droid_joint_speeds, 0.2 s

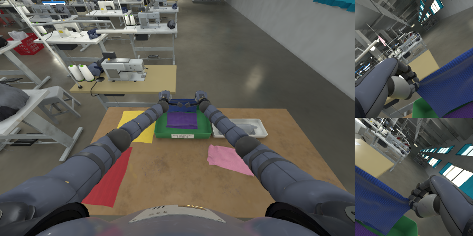R joints 44 11 -45 48 -21 -25 64, 781 -146 175, 51 1 -86, 86 1 51, 0, tips 15 45 122, 21 58 125, 4 57 124, -12 54 122, -27 56 110. L joints 50 3 -58 40 -26 -31 80, 782 70 174, 51 0 -86, -86 0 -51, 0, tips 16 -44 122, 20 -57 125, 4 -54 124, -12 -52 122, -28 -54 110. Torso joints 881. Base. Head 0 52. Camera 126 0 785, 61 0 -79, 0 -100 0

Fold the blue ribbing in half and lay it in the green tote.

[-0.11, 0.11, -0.19, 0.20, 0.05, -0.15, 0.15, 1.00, 0.000, 0.000, 0.000, 0.000, 0.000, 0.000, 0.000, 0.000, 0.000, 0.000, 0.000, 0.000, 0.000, 0.000, 0.000, -0.17, 0.09, -0.02, 0.24, 0.01, -0.12, -0.01, 1.00, 0.000, 0.000, 0.000, 0.000, 0.000, 0.000, 0.000, 0.000, 0.000, 0.000, 0.000, 0.000, 0.000, 0.000, 0.000, 0.001, 0.000, 0.000, 0.00, 0.00, 0.00]
